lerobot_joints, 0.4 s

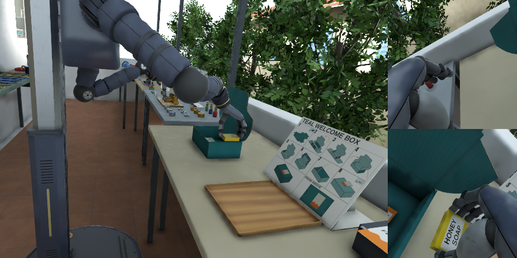R joints 48 39 -71 100 24 -70 67, 566 -159 927, 0 0 -100, 100 -7 0, 60, tips 15 10 124, 21 85 126, 4 85 125, -13 85 122, -27 82 109. L joints -14 3 20 131 -152 58 171, 457 291 1003, 43 -13 -89, -90 -8 -42, 96, tips 15 12 123, 21 -101 126, 4 -106 125, -13 -107 121, -28 -104 102. Torso joints 826. Base. Camera 36 -1048 1234, 37 89 -28, 93 -35 11
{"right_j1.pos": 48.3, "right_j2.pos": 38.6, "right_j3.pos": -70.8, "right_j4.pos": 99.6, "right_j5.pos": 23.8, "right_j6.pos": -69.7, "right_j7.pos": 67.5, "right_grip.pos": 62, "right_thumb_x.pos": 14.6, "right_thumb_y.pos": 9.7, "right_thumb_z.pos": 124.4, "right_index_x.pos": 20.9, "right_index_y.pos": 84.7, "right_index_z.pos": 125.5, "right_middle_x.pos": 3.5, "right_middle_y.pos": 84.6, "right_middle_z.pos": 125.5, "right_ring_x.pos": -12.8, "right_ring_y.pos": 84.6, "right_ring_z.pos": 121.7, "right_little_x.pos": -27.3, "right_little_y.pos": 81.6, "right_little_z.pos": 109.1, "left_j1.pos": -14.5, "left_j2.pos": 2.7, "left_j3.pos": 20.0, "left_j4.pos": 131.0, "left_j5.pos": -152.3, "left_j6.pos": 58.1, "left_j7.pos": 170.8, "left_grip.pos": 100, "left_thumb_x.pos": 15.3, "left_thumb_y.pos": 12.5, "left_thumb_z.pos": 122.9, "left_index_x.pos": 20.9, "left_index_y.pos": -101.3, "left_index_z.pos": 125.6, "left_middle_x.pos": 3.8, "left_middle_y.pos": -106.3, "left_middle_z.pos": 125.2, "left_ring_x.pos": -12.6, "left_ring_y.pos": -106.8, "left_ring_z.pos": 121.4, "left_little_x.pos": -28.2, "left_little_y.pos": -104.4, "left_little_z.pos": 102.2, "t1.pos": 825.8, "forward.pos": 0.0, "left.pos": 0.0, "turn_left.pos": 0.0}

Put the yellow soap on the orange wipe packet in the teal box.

{"right_j1.pos": 49.4, "right_j2.pos": 20.7, "right_j3.pos": -74.0, "right_j4.pos": 87.8, "right_j5.pos": 17.7, "right_j6.pos": -74.4, "right_j7.pos": 72.2, "right_grip.pos": 47, "right_thumb_x.pos": 13.7, "right_thumb_y.pos": 27.7, "right_thumb_z.pos": 122.4, "right_index_x.pos": 20.8, "right_index_y.pos": 75.3, "right_index_z.pos": 124.6, "right_middle_x.pos": 3.7, "right_middle_y.pos": 78.1, "right_middle_z.pos": 124.6, "right_ring_x.pos": -12.6, "right_ring_y.pos": 81.7, "right_ring_z.pos": 121.6, "right_little_x.pos": -27.3, "right_little_y.pos": 82.1, "right_little_z.pos": 109.1, "left_j1.pos": -14.6, "left_j2.pos": 2.7, "left_j3.pos": 20.0, "left_j4.pos": 131.0, "left_j5.pos": -152.3, "left_j6.pos": 57.9, "left_j7.pos": 170.8, "left_grip.pos": 100, "left_thumb_x.pos": 15.2, "left_thumb_y.pos": 12.6, "left_thumb_z.pos": 122.8, "left_index_x.pos": 21.2, "left_index_y.pos": -105.6, "left_index_z.pos": 123.6, "left_middle_x.pos": 4.1, "left_middle_y.pos": -106.7, "left_middle_z.pos": 124.9, "left_ring_x.pos": -12.5, "left_ring_y.pos": -106.3, "left_ring_z.pos": 121.1, "left_little_x.pos": -28.2, "left_little_y.pos": -104.6, "left_little_z.pos": 102.3, "t1.pos": 826.6, "forward.pos": 0.0, "left.pos": 0.1, "turn_left.pos": 0.0}
